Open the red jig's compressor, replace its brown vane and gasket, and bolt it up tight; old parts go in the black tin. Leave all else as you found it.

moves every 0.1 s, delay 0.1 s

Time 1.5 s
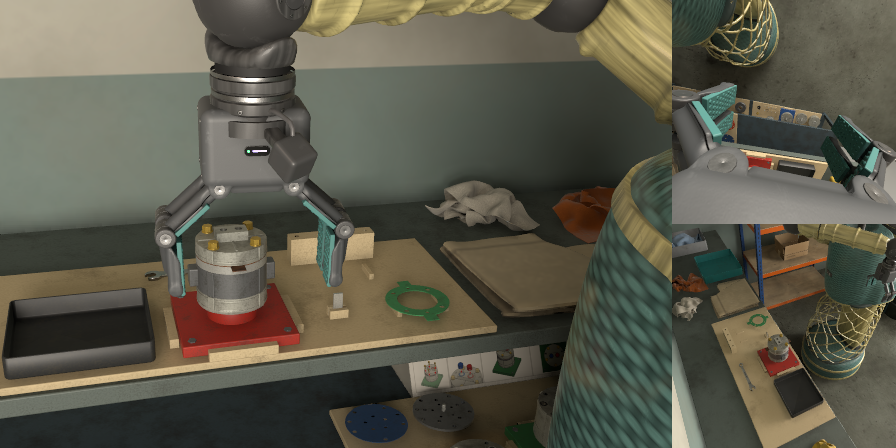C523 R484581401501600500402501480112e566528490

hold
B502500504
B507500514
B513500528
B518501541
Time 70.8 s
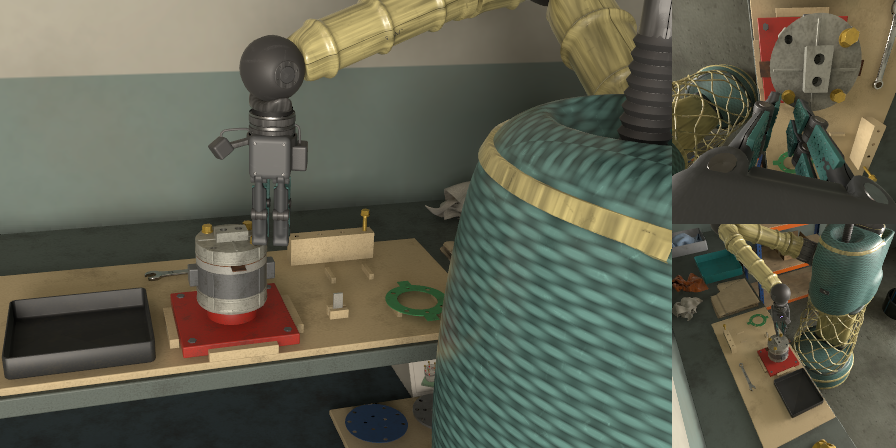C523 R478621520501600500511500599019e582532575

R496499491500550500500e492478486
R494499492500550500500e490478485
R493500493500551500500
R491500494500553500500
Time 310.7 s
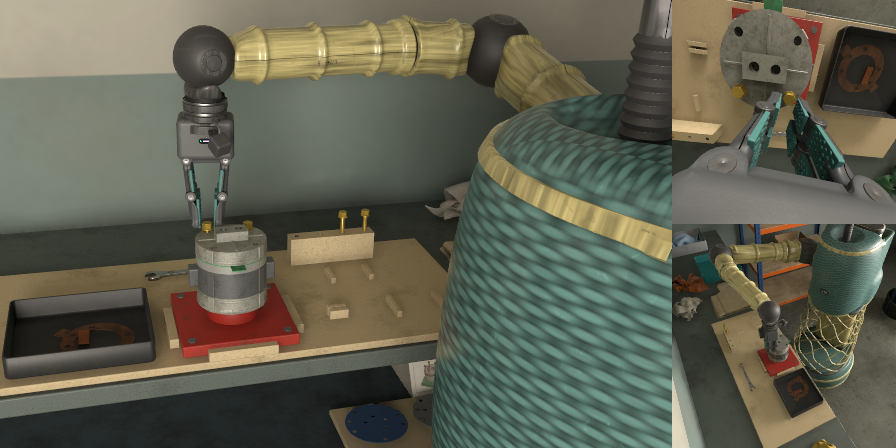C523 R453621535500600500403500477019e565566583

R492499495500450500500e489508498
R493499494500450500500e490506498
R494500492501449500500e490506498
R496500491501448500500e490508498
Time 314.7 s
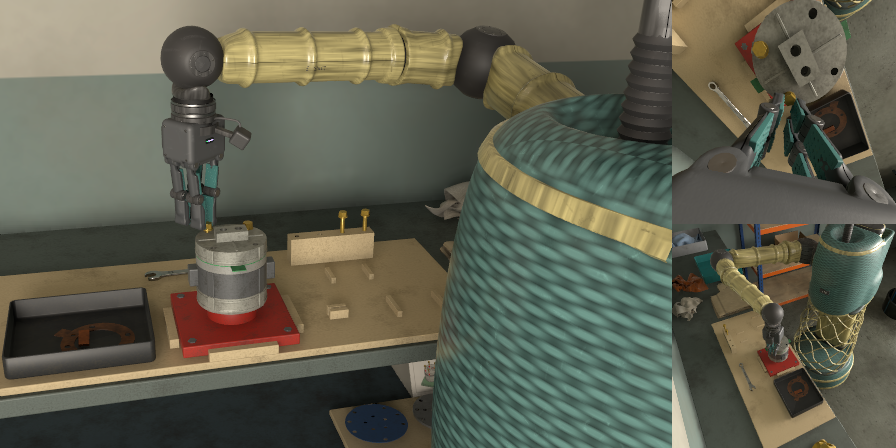C523 R449621533499600499441499419012e560570582

R507499505500550500500e509492501
R509499504500551500500e509492501
R509500502499551500500
R509500500499549500500
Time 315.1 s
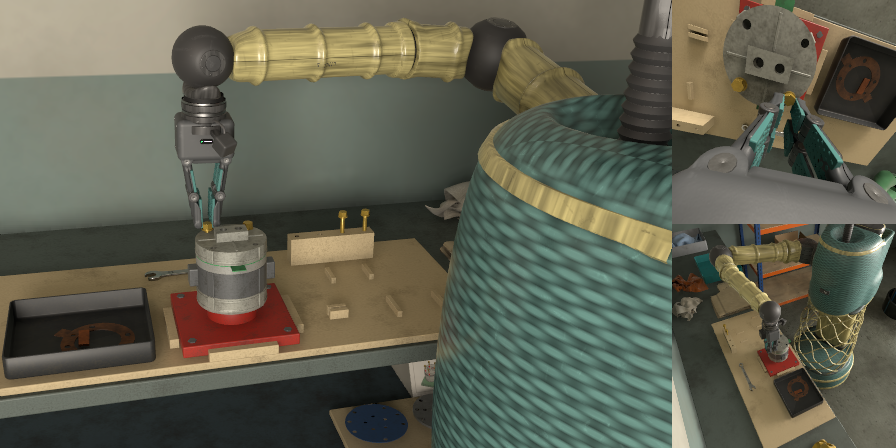C523 R453621535499600500401499483012e564567583

R506499499500533499510
R499499500500495499507
R493499500500463499500e493509500
R491500500500451499500
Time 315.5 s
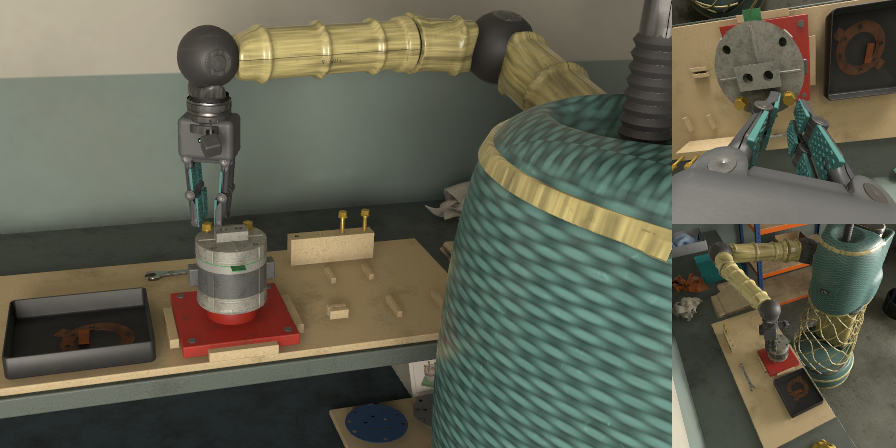C523 R454621535499600500400499504019e566564583

R491501497500450500500
R491500495501450500500
R492500494501449500500e491509499
R493500493500448500500e491510499
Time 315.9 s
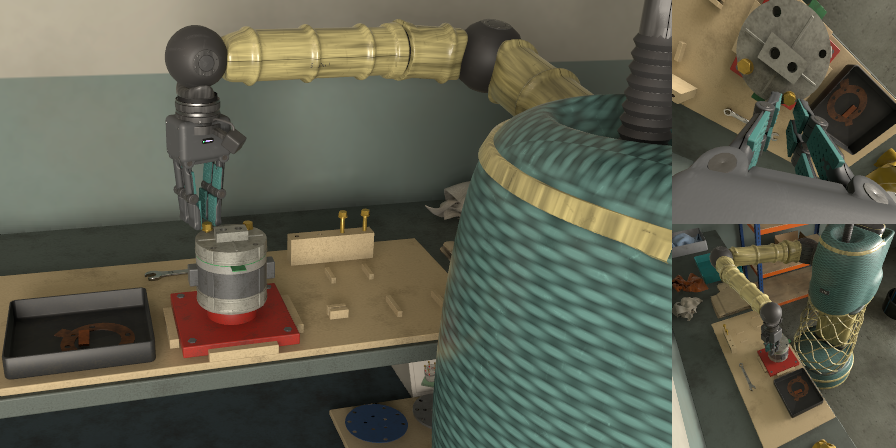C523 R450621534500600500426500433019e562568583

R495500492500449500500e492509499
R497499490501449500500e494505499
R499500489501448500500e494506499
R501500490501450500488e497506500
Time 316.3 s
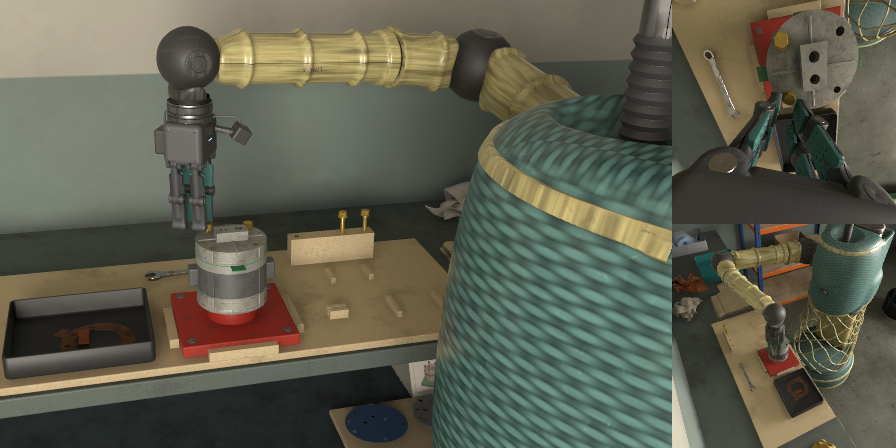C523 R448621530500600500495500400019e558572582

R501501497500483500500e499503500
R499500505500525500500
R499500508499547500500
R501500509499552500500e505496501
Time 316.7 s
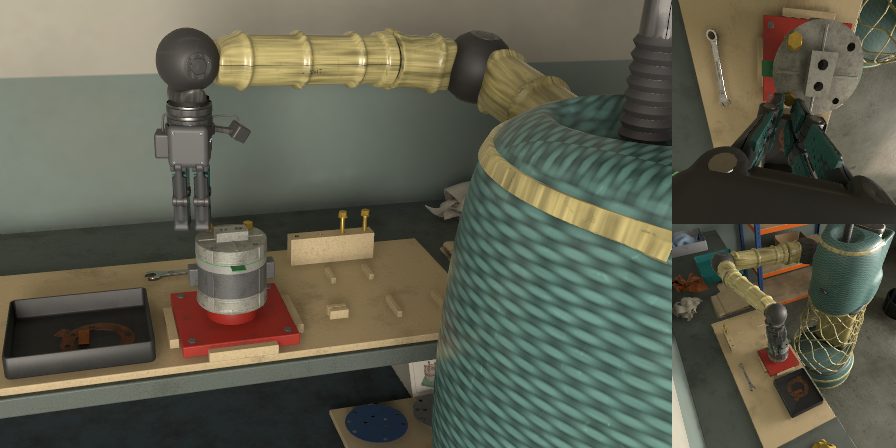C523 R449621530500600500499500400012e558572582

R503499509500552500500
R505499508500552500500
R506499507500552500500
R507499505500550500500e510494502
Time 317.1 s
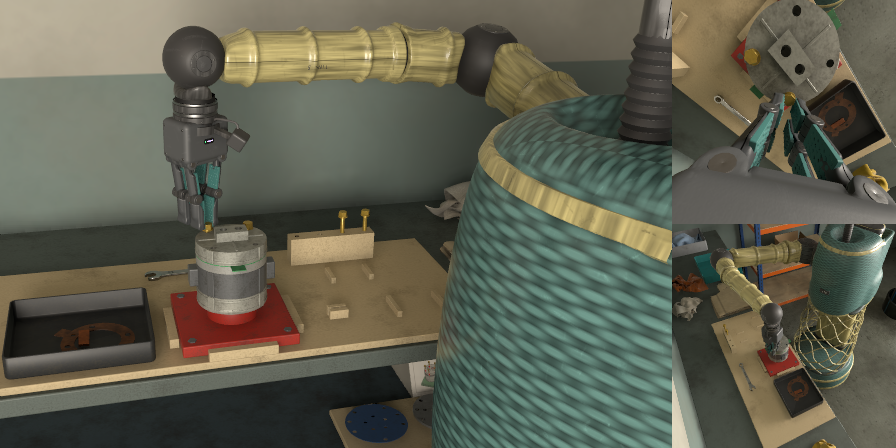C523 R450621534500600499427499431012e561569583

R508499504500549500500e510495502
R509499502500549500500e509492501
R509499501500549500500e510491501
R507499500500536500500e506493500
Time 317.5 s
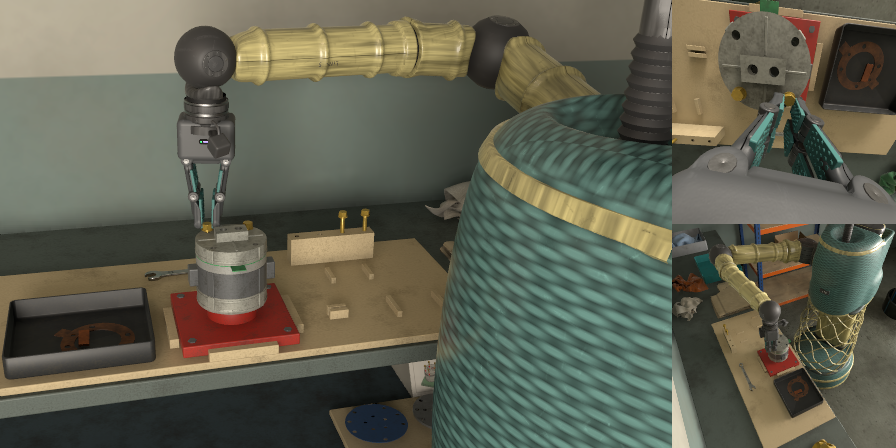C523 R454621535499600500400499500012e565566583

R503499500500516499500
hold
hold
R496499501500479500510
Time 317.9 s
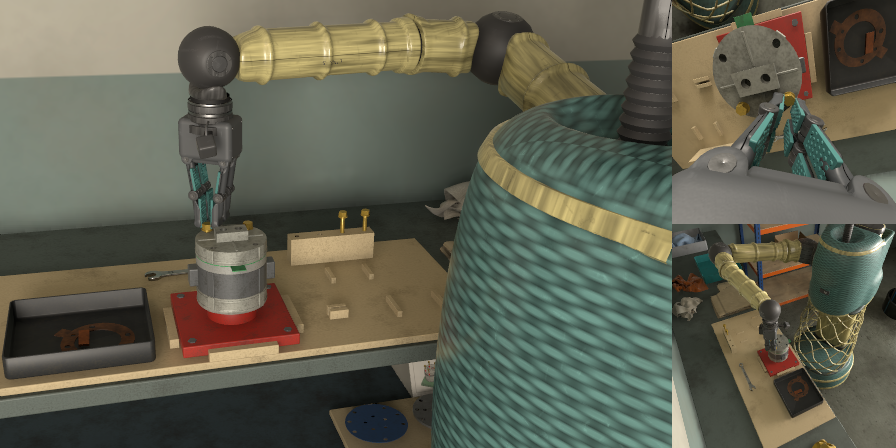C523 R455621535500600500403500523012e566565583

R492499501500458500507
R491500499500451500500e490509499
R491501496501449500500e489511499
R491500495501448500500e490510499
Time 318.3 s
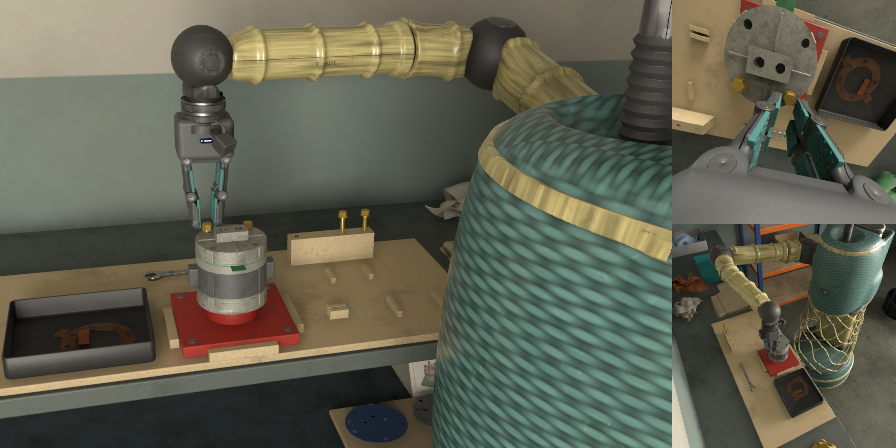C523 R452621535500600500407500464019e564567583

R493499494501449500500
R494500492500449500500
R495500490500448500500
R497500490501448500500e493508499
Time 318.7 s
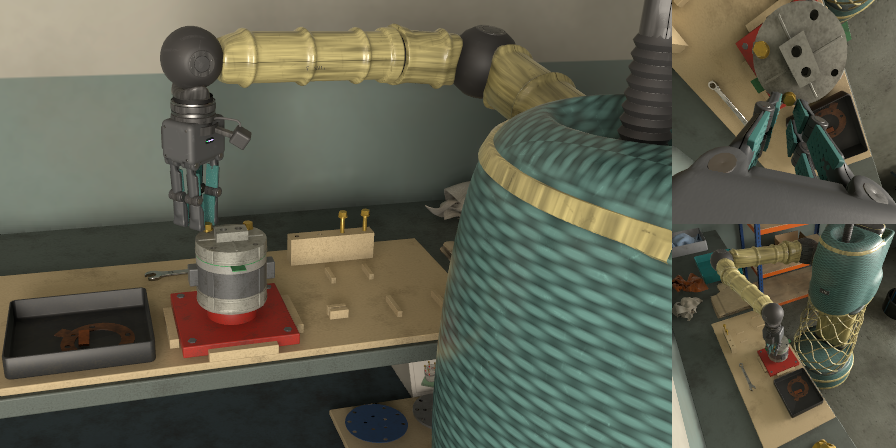C523 R449621532500600499460499408019e560570582

R499500490501449500500e495510500
R501500491500454500488
R500500498500489500500
R499500506500530500500
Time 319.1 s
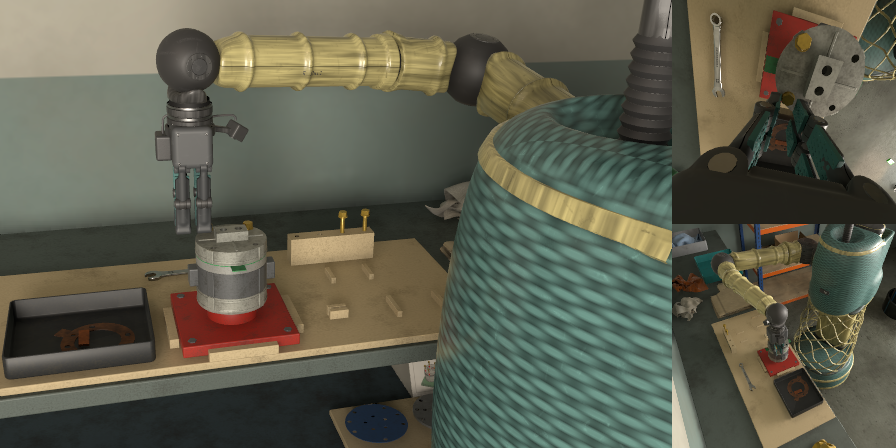C523 R449621528500600500526500403015e557573582

R500499508500549500500e505495501
R502499509500551500500
R503499508500551500500
R505499507500551500500
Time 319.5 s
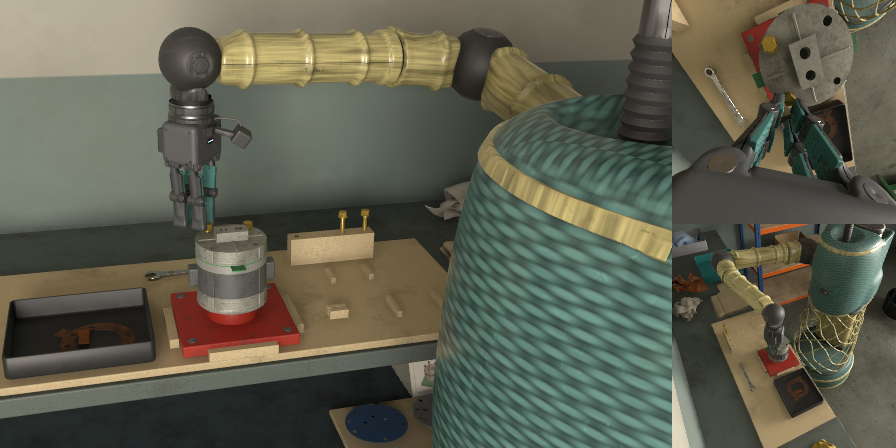C523 R449622532500600500457500410012e559571582

R506499506500551500500e509495502
R508500505499551500500
R509500503499551500500
R509499502500550500500
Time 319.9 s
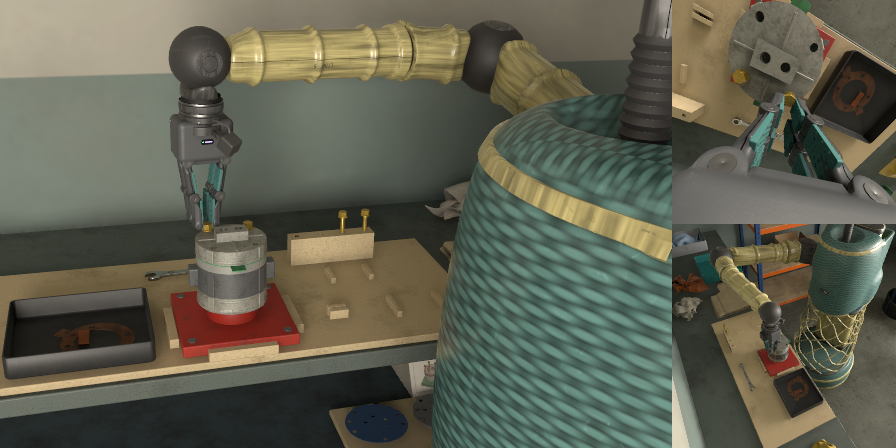C523 R452622535499600499406499466012e563568583

R509499500500549499500e507491500
R506499499500530499510e503497500
R498499500500491500507e498503500
R493499500500461500500
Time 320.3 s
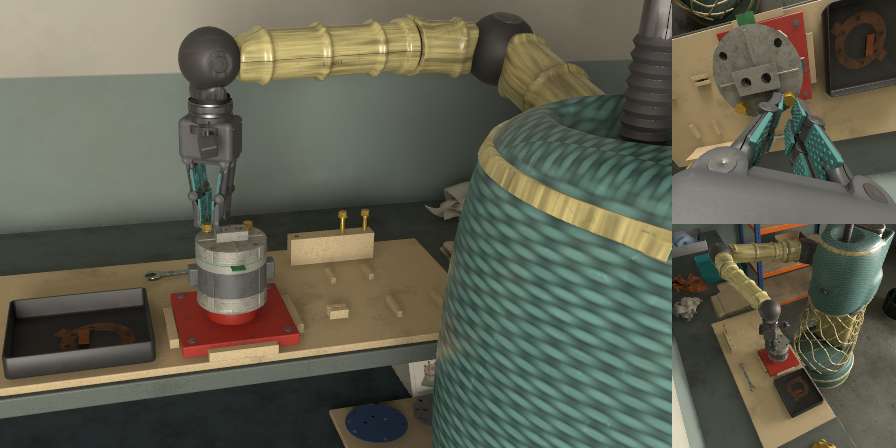C523 R455621535499600500402499518021e566565583

R491501499500451499500
R490501497501449499500e489510499
R491500495501449500500
R493500494500449500500
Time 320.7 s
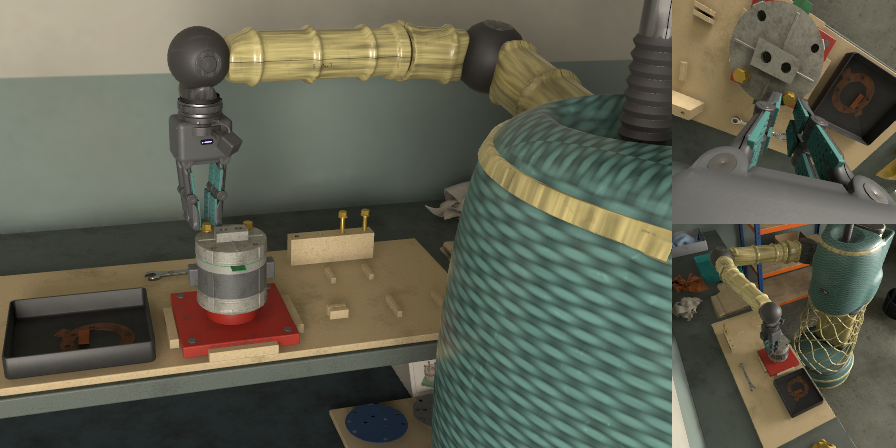C523 R451622534500600500415500447019e563568583

R494499493500449500500
R495500491501449500500e492509499
R497500490501449500500
R499500490500448500500
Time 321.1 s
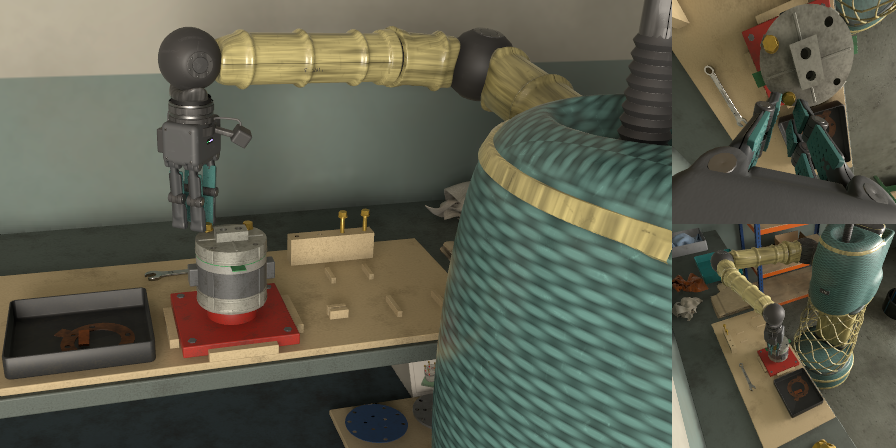C523 R449622531500600500477500403019e559571582

R501500491500452500488
R500500497500487500500e499503500
R499500505500528500500
R500500509500548500500
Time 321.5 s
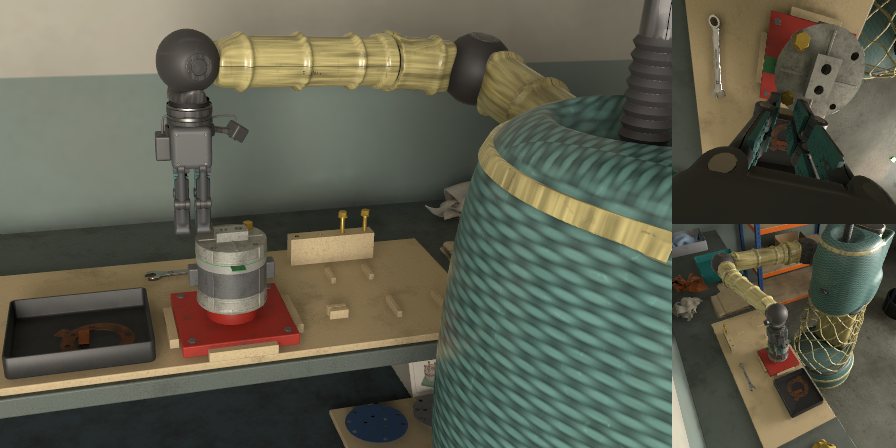C523 R449622529500600499515499401019e557573582

R502499510500552500500e506493501
R504499509500551500500e507497502
R505500508500551500500
R506500506500551500500
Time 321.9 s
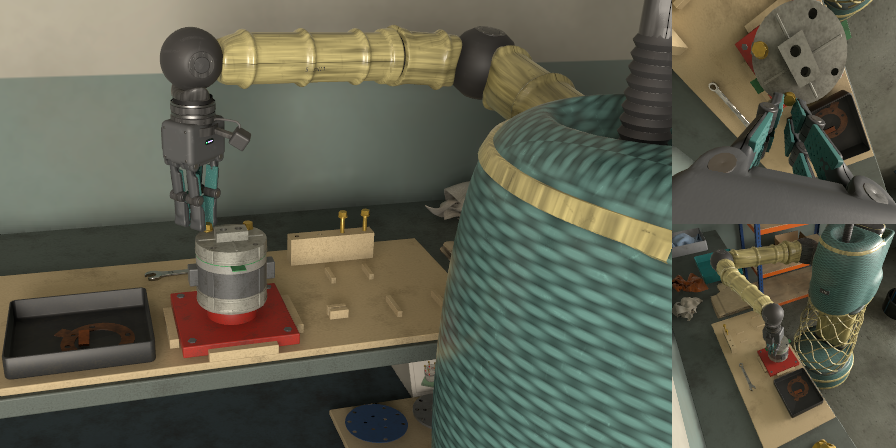C523 R450622533500600500441500419014e560571582

R507500505500550500500
R508500503500550500500e510495502
R509500502500549500500
R509500500499548500500
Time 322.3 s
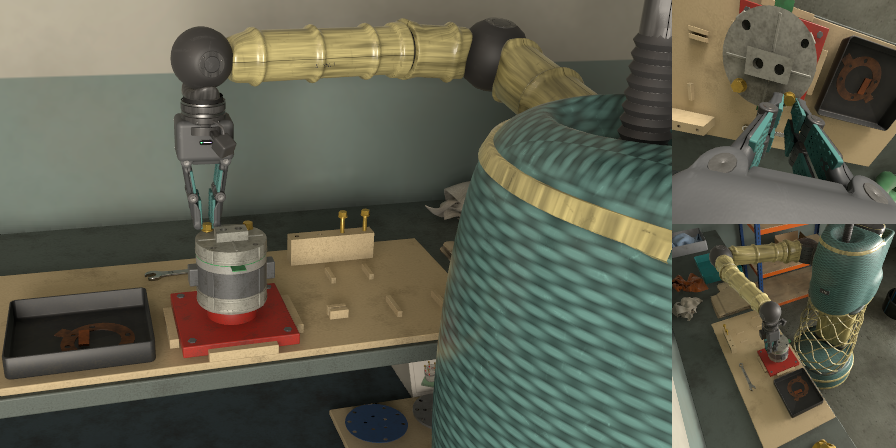C523 R453622535500600500401500483013e564567583

R506500499500534500500
R503499500500514500500
hold
hold
